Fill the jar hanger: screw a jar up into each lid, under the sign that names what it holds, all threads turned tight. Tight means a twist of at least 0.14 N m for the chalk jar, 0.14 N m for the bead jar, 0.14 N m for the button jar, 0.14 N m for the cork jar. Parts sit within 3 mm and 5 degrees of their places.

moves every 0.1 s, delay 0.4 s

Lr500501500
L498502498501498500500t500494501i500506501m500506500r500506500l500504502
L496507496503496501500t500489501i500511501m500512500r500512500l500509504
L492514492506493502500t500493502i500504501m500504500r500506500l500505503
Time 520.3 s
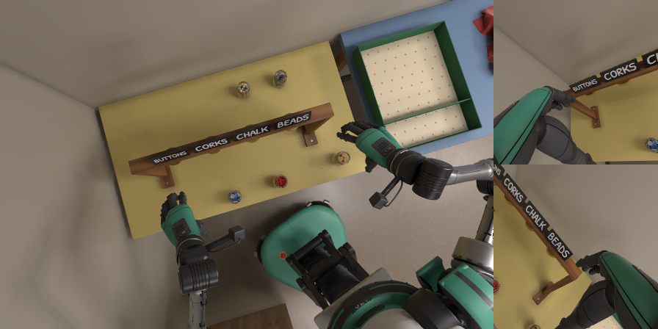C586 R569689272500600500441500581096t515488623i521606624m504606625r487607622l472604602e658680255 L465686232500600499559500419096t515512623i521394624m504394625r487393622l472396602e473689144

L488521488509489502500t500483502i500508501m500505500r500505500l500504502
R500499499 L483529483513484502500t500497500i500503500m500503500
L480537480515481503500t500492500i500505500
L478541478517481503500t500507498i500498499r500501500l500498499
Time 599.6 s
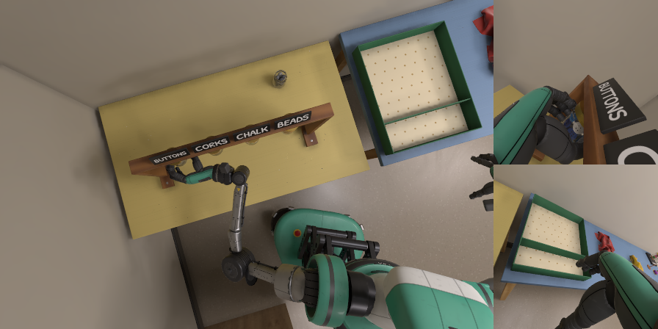C586 R672724256500600500514500599096t515488623i521606624m504606625r487607622l472604602e727721189 L440738272428518567569502573048t516485625i521421625m505421625r488421621l472426609e491760181

L500506501501499500500t499501500i499499500m500499500r500498500l500498500e506508503
L499505501502506502500t499502500i500498500m500498500r500498499l500497500
L498504500505515505500t499502500i500497500m500497500r500497500l500496500
L497504498508524506500t499508500i500492500m500492500r500492500l500487500
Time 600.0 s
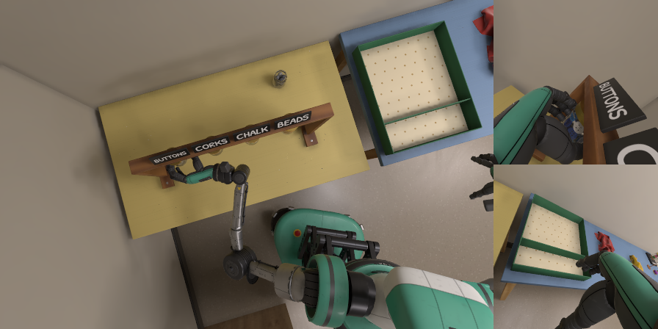C586 R672724256500600500514500599096t515488623i521606624m504606625r487607622l472604602e727721189 L441738272427519566567502574051t517486625i522420626m505420625r488421622l472426609e492762182

L496504497510529507500m499491500l501490500
L496503496512531506500i499497500m499495500r500496500l501494499e526519458
L496504497512532505500m499500500l500497499e531522470
L496505498513532504500t499500500m500502500e524515479
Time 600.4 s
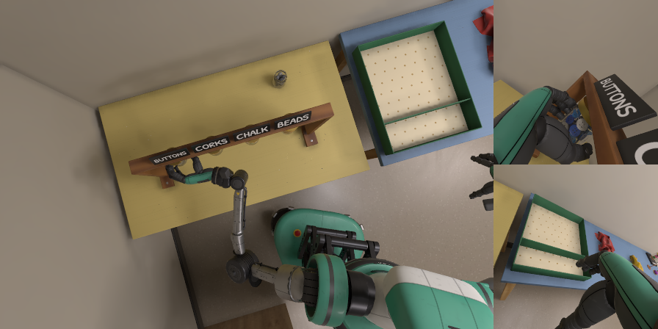C586 R672724256500600500514500599096t515488623i521606624m504606625r487607622l472604602e727721189 L440740273436512576577502564056t516488625i522417626m505417625r488417621l472421610e494765177

L496504498514531502500e507499482
L495503498514531501500
L495502499514532499500
L494502500513532497500
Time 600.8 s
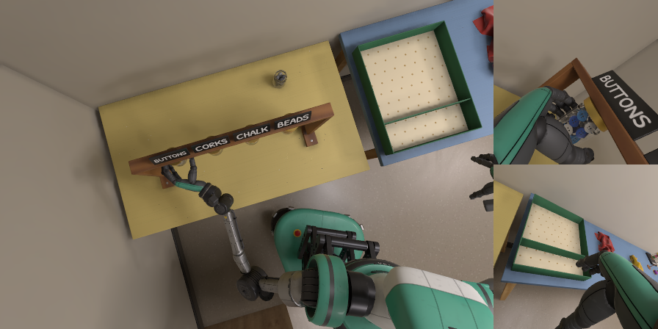C586 R672724256500600500514500599096t515488623i521606624m504606625r487607622l472604602e727721189 L440741273477494597597501523068t515495625i521412626m504411626r488412621l473411609e503772160

L494501501513531496500
L496501502511528495500e471470515
L498501502509525495500m500503500r500503500l500504500e473470520
L499499501505519497500t500494500i500506500m500508500r500505500l500506500
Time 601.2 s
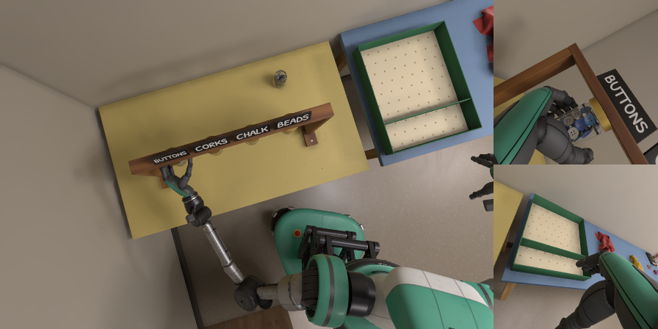C586 R672724256500600500514500599096t515488623i521606624m504606625r487607622l472604602e727721189 L440741273522474594597500477067t515494625i521412626m504412626r488412621l472410609e501767154

L499498500502512499500t500491500i500510500m500510500r500505500l500506500
Lt500491500m500505500r500505500l500506500
L501499500500500501500t500498500i500503500m500504500r500505500
L501499500500498501500t500498499i500499499m500500499r500505500
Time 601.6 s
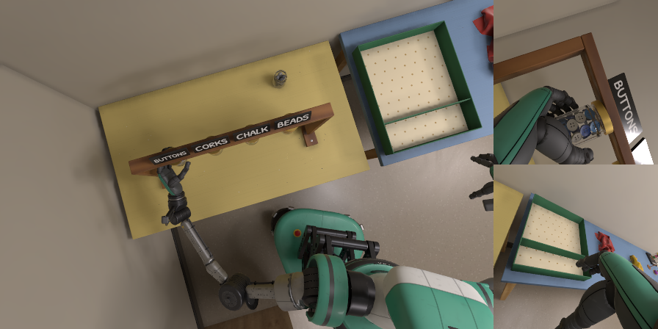C586 R672724256500600500514500599096t515488623i521606624m504606625r487607622l472604602e727721189 L440742273554458573581500441066t515494625i521413626m504414626r488413621l472413609e489755159

L501500499500497500500t501493499i500505499m500503499r500506500l500504500
L502500499500492500500t501483497i500510498m500506498
L502500498500486500500t501477495i500514498m500508498
L502500497500478499500t501480497i500512499m500507499
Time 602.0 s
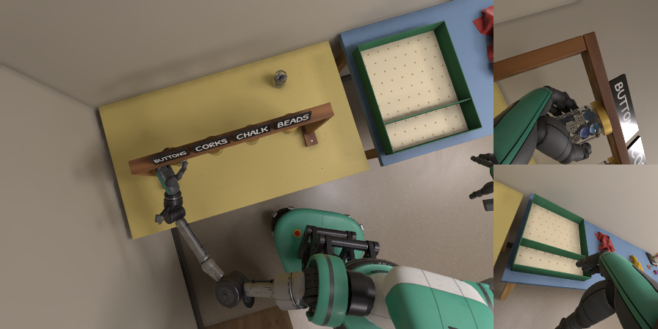C586 R672724256500600500514500599096t515488623i521606624m504606625r487607622l472604602e727721189 L440742273558458570577500436052t515487625i521419626m504420626r488420621l472420609e486751163

L503501497500472499500t501482497i500513499m500508499l501502500
L504501497500469499500t500485498i500511499
L504502497499468500500t500487498i500509499m500506499
L504502498500468500500t500490499i500508499m500505499
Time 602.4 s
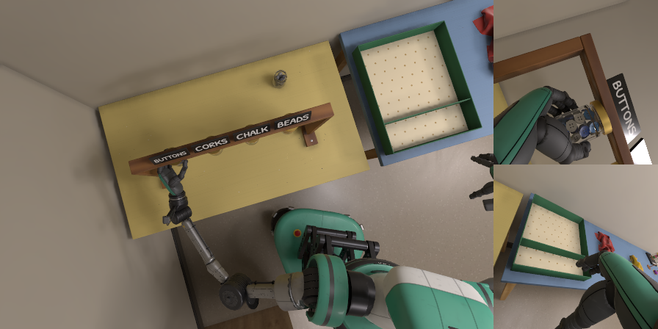C586 R672724256500600500514500599096t515488623i521606624m504606625r487607622l472604602e727721189 L440741273547458577586501448048t515484624i521420625m504421625r488423622l472423609e489755159

L504503498500468499500t500491499i499507499
L504503498500469499500t499492499i499506499
L504503499500470499500t499493499m500504499r500501500
L505504500500470499500
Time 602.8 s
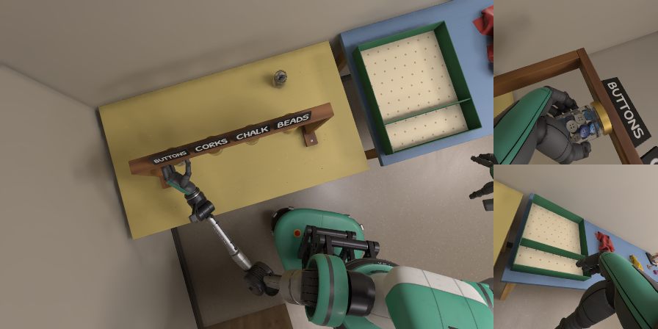C586 R672724256500600500514500599096t515488623i521606624m504606625r487607622l472604602e727721189 L440741273509458590600501491049t515485624i521420626m504421625r488423622l472423609e509777163

L505504501500471498500i500504500l500501500
L505504503500475498500t498490499
L505504503500480499500t498491499m500503500e529456548
L503504502500487499500t499496500i500502500m500501500r500501500e514472526
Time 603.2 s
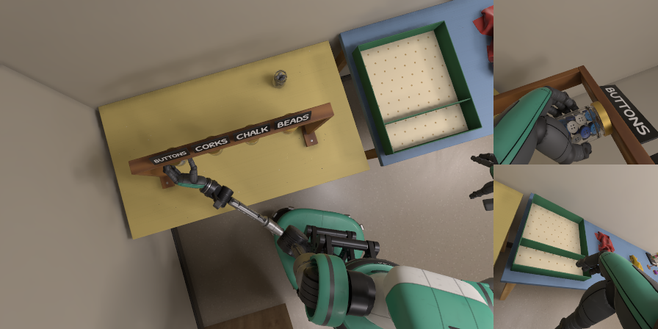C586 R672724257500600500514500599096t515488623i521606624m504606625r487607622l472604602e727721189 L440740273469457585594501535050t516487624i521421625m504422625r488423622l473424609e542788196

L502503501500493499500t500502500i500501500m500501500r500501500l500499500e507486512
L502503501500496499500t500502500i500500499m500500499r500499500l500498500
L501503501500497499500t500503500i500499500m500499500l500497500
L500501500500504499500t500503500i500499500m500498500r500498500l500497500e496513488
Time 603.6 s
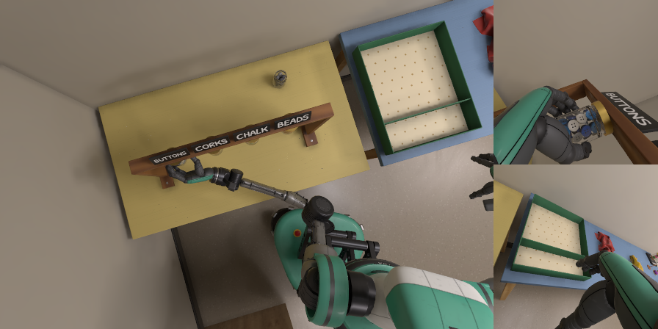C586 R672724256500600500514500599096t515488623i521606624m504606625r487607622l472604602e727721189 L440740273443457570577501563050t516486624i521420626m504421626r488422622l473425609e563770225

L498500498500514500500t500505500i499497500m500497500r500497500l500496500e485536466
L496499496500523501500t499506500i500494500m500492500r500490499l500488500
L495498496500529501500r500492499
L495498497500532500500t499502500m500496500l501495500
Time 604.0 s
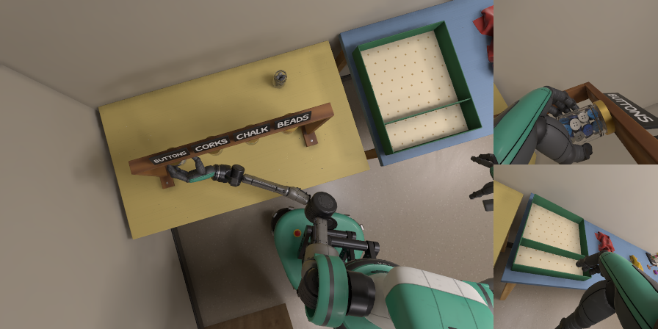C586 R672724256500600500514500599096t515488623i521606624m504606625r487607622l472604602e727721189 L440741273439457567574500567055t516489624i521418625m504419626r488420622l472422609e565765229

L495498498500533500500l500499500
L496498498500532501500
L496498499500531501500
L496498500500531500500
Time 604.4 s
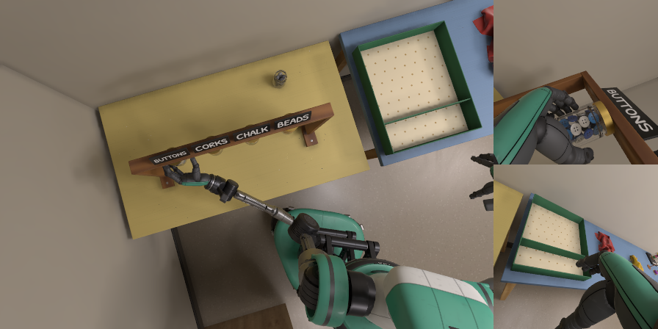C586 R672724256500600500514500599096t515488623i521606624m504606625r487607622l472604602e727721189 L440741273466457584593501538067t515494624i521412626m504412626r487412621l472410609e552783208

L496497501499531500500e416422444
L496497502500532501500e428414471
L496498503500531501500
L497499503499528501500t500498500i500502500m500502500r500503500l500501500
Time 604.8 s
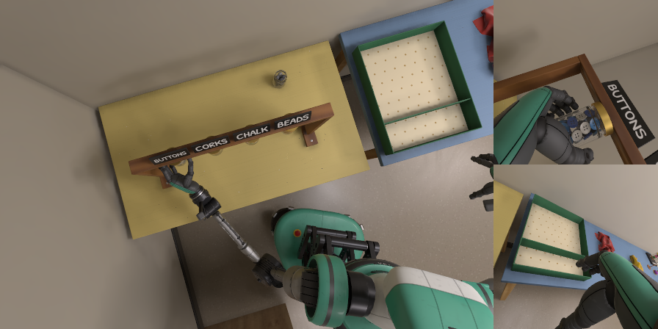C586 R672724256500600500514500599096t515488623i521606624m504606625r487607622l472604602e727721189 L440741272507457590600501492067t515495624i521412626m504412626r487411621l472410609e518783169

L499499503499521500500t500492500i500507500m500508500r500508500l500507500
L500499501500514500500t500498500i500501500m500501500r500506500l500504500
L500499500500507500500t500488499i500505500m500503499r500505500l500504499
Lt500497500m500504500r500503500l500499499
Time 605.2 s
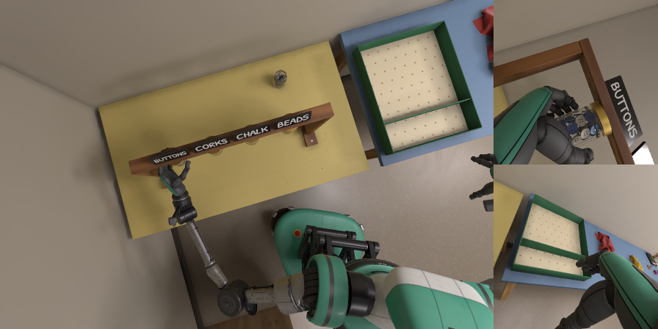C586 R672724256500600500514500599096t515488623i521606624m504606625r487607622l472604602e727721189 L440741272546458578586500449067t515494624i521412626m504412626r487411621l472410609e488751156

Lt500496500i500504500m500505500r500504500l500504500
Lt500502500i500501500m500505500
L500499500500499500500t500492499i500504499m500501499r500503500l500504500
L500499499500495500500t501482497i500510499m500503499
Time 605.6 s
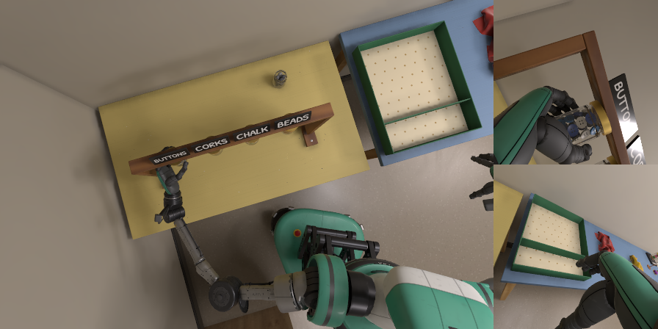C586 R672724256500600500514500599096t515488623i521606624m504606625r487607622l472604602e727721189 L440741273559458569576500435054t515486624i521417626m504416625r488419621l472417609e482741163

L501500498500489500500t502475496i500513499m500505499
L501500497501481500500t502479496i500511499m500504499r500503500
L501500497501475500500t501482497m501505499l500503500
L501500497500473499500t501485498i500510499
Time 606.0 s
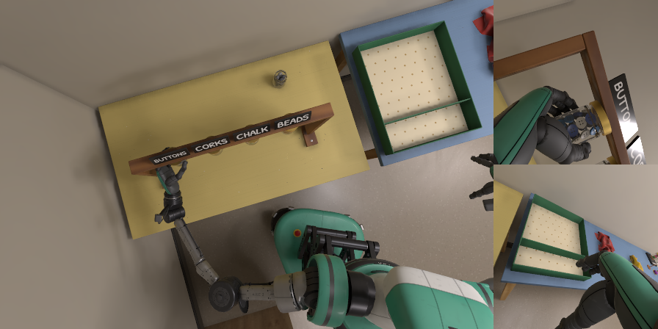C586 R672724256500600500514500599096t515488623i521606624m504606625r487607622l472604602e727721189 L440741273557458570578500437049t515484624i521420625m504421625r487422621l472421609e482742161

L502501496500472499500t501487498i500508499m500504499l500502500
L503502496500472500500t501489499i500507500m500503500r500502500
L503502497500473500500t501490499i500506500m500502500
L503503497500473499500t500491499i500505500
